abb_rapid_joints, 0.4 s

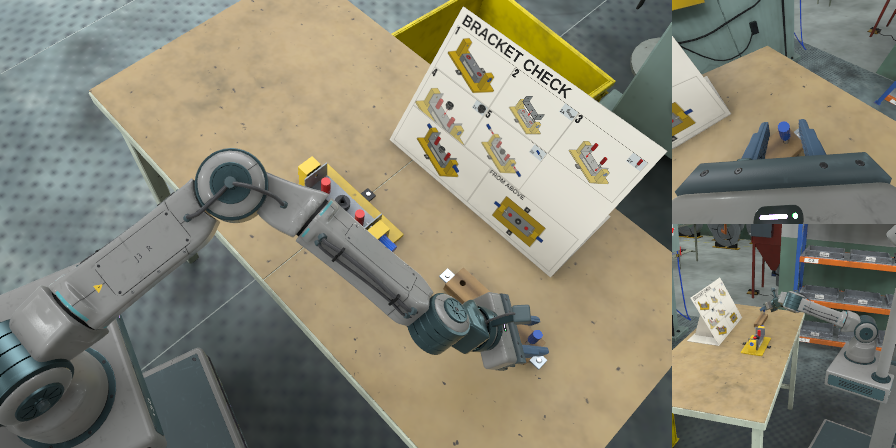R joints -18 75 -69 87 131 41 102, 782 -261 68, 77 -29 -56, -35 -94 0, 42. Torso joints 518. Base. Camera 342 -366 1013, 23 41 -88, 89 -45 2
MoveAbsJ [-18.3,74.6,-69.4,86.6,131.3,40.6,101.7], vmax, fine, tool0;
g_MoveTo 41.5;
Set_torso [518.0];
Set_base [0.0,0.0,0.0];

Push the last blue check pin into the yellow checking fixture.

MoveAbsJ [-18.2,74.7,-69.3,86.4,131.3,40.4,101.7], vmax, fine, tool0;
g_MoveTo 1.5;
Set_base [-0.1,0.0,0.0];
